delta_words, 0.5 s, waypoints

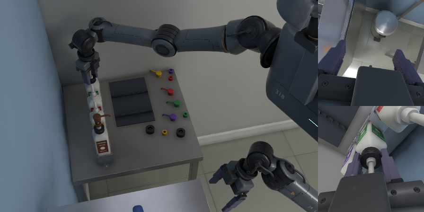R -283 1268 1166, 0 100 0, -53 0 -85, 39. L 203 1209 603, -47 87 -16, -31 0 95, 94. Base. Camera 2243, 0 78 62, 100 0 0

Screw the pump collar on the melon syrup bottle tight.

R left 1 up 1 cw 67 close 8 L down 1 B500500500
